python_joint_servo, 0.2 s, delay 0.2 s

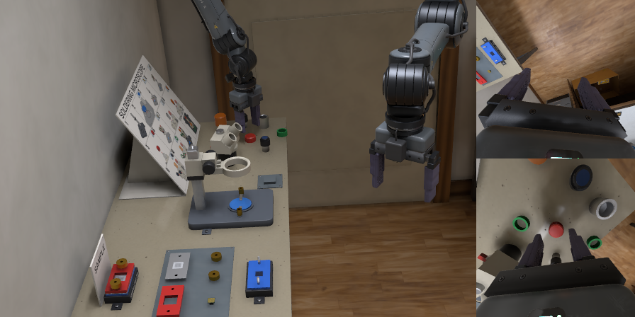R joints 15 51 -119 79 9 -27 24, 13 -372 56, 1 0 -100, -98 18 -1, 51. L joints 10 3 12 88 9 -98 -21, 479 360 314, 0 0 -100, 0 100 0, 94. Torso joints 747. Base. Camera 1498 827 1027, -66 -56 -49, -60 79 -10
right.servo_j([0.260, 0.886, -2.075, 1.382, 0.159, -0.475, 0.422])
right.gripper.move(0.051)
left.servo_j([0.174, 0.060, 0.203, 1.531, 0.159, -1.715, -0.368])
left.gripper.move(0.094)
torso.move(0.747)
base.move(0.000, 0.000, 0.000)

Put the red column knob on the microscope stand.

right.servo_j([0.231, 0.784, -2.080, 1.205, 0.144, -0.398, 0.489])
right.gripper.move(0.048)
base.move(0.000, 0.000, 0.001)
